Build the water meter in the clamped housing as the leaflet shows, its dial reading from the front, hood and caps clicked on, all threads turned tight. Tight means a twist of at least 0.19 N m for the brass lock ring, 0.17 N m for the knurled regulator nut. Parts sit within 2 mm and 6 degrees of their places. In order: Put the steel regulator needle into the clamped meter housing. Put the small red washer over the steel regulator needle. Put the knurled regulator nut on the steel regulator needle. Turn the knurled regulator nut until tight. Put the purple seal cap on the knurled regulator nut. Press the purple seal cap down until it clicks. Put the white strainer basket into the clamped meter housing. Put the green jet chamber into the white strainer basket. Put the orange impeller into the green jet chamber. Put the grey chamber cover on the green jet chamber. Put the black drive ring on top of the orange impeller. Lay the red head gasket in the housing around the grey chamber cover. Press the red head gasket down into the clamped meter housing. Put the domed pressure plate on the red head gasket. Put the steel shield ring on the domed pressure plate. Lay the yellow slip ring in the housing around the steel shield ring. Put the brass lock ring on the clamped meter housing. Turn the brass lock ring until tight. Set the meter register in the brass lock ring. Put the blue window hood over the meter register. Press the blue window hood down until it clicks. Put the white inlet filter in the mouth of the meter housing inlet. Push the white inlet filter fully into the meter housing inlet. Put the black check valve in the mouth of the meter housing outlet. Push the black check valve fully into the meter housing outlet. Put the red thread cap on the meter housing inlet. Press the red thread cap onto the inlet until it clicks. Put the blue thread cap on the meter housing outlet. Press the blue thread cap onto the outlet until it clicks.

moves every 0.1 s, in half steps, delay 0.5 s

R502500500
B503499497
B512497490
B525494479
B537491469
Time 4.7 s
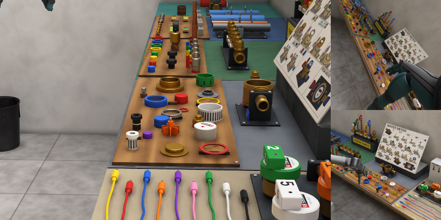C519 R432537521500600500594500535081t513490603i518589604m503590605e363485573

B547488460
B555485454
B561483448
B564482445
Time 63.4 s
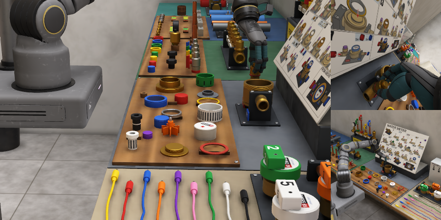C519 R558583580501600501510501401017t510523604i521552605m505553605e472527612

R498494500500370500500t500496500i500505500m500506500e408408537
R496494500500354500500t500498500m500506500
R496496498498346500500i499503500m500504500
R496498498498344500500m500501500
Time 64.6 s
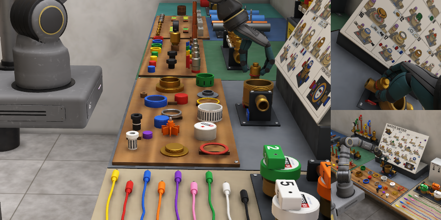C519 R557584580496600501598504482030t512518604i520560605m505560605e463501594

R504500496508342498500
R502502494506348500500t500504500i500497500m500496500
R500506492504366500500t500505500i500496500m500495500
R498506492502396500500t501500500m500495500
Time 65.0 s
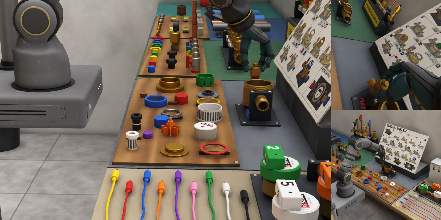C519 R557583581498600497587503549030t512518604i520560605m505560605e467497571

R496506494502434502500t500499500i500496500m500495500
Ri500496500m500495500
Ri500496500m500499500
R498500496500496500500t500503500i500501500m500499499
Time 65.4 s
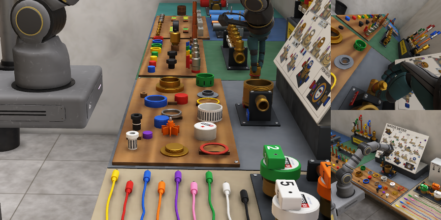C519 R558583581500600499524501597027t512519604i520559605m505558605e479509560

R498500496t501508498i499498499m500496498
Rt501515496i499495498m500493497
Rt501518494i499492497m500490496
R498498498500512500500t501516495i499492498
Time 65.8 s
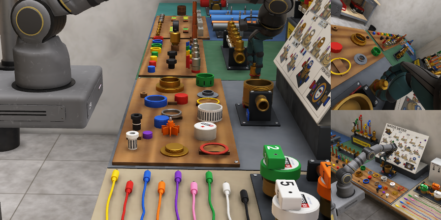C519 R558583581500600500488500599023t513519605i520555605m505554606e487522559

R500496498500536500500m500489496
R500494500500570500500
R500492500500606500500t501514496i499493498m499490496
R498492498500632500500t502515496
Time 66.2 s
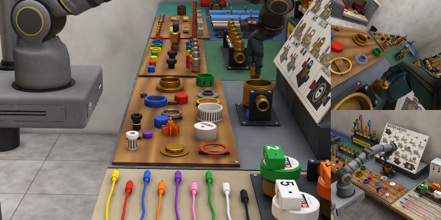C519 R558584581500600500486500599018t513523604i520554605m505554605e487523559

R498492498500648500500t502517495
R498490498500654500500
R498490498498656500500
R498490498498650500500
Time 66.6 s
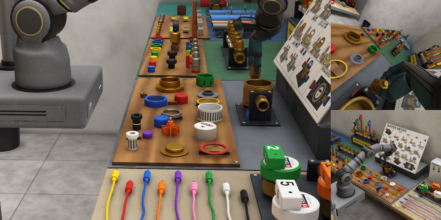C519 R558583581500600500506500600018t513523604i520553605m506553605e485518558

R498490498500640498500
R500492496500630496500
R500494496500628496500t507515496i498493498m500487495e473532677
R500494494498638496500
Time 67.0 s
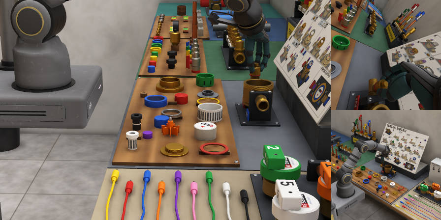C519 R558583581499600499573501568017t512523604i520553605m505553605e473502562

R502490496496630496500
R500496504500462498500t509513496i498490497
Rt509513496i498489496m499492496
hold
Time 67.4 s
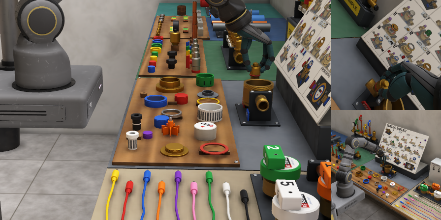C519 R557583581498600501600502501017t508525603i521553605m505555606e465497578

Ri498488496m500498500
R503486514496472494500
Rt501507498i499493498m500501500
R503490514t499500500i501500500
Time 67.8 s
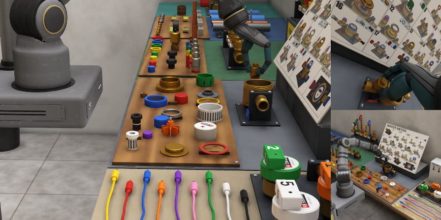C519 R557585579496600503589505455013t510527603i521555605m505549603e463506602

R503490512500492500500t499500500i500501500
R503492512500484500500t500499500i500501500m500501500
R503494510500474500500t499499501i500499500m501499503
R503496510500466500500
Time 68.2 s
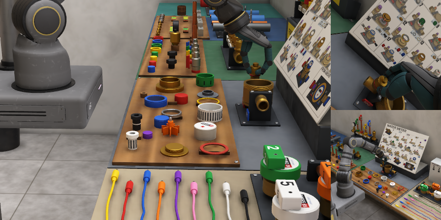C519 R557585579497600502599503489012t515526604i520557605m505545602e464498585

R501496510500468500500m501498502
R501500512m501496501
Rt501508498i500496499m500498499
Rt501516495i499491498m500495496
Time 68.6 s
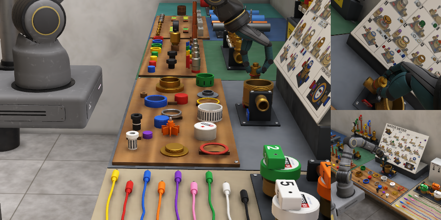C519 R557584579497600502600503493017t513524604i520559606m504547603e464498584

Rt502522493i499489497m500492495
R499500512502496500500t503519493m500492495
Rt504518494m499491495
Ri498490497
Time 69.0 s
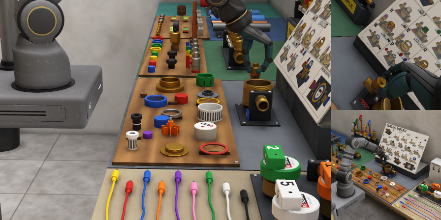C519 R558583579498600501600502506015t512523605i520558606m505544606e465497578

Rt505517494
hold
R499498512500502502500t507517494m501494497
R499498512500512502500
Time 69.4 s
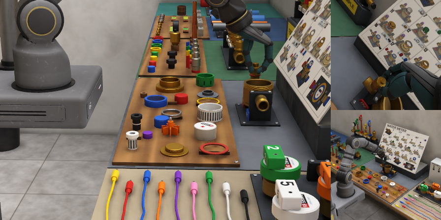C519 R558584578498600501600502508010t510528604i521556605m506544605e465497578

R499498512498524502500
R499500514498536502500
R499500514498546502500
R499498514498550502500
R499498514498552502500
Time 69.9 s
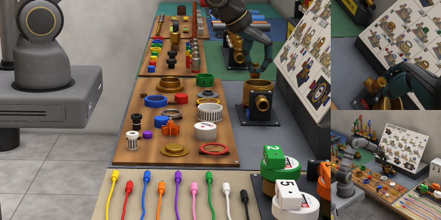C519 R558583579498600502600502507009t510528604i520556605m505542604e465497577

R501498514498554502500t509517494m499492495
R501498514498554500500
R503496514498554500500t511517494i498490497m499491495
R503496514498554500500i498489497m499495498
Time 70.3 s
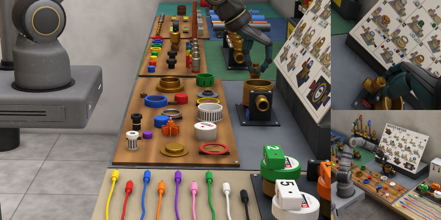C519 R558583578498600501599502487008t509528604i520555605m506543605e464498584

R505496514498554500500
R505498514498554500500t513516494i499489496m499497499
R507498514498554502500m500496498
R507498514498550502500t507515495i499491498
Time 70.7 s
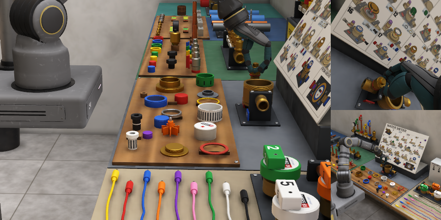C519 R557584579497600502592503460004t507531603i520554605m505540602e463502596

R507498514498544502500t507516494
R507498514498532500500m499494497
R509500514498520500500t509517494i498491497
Rm498493497
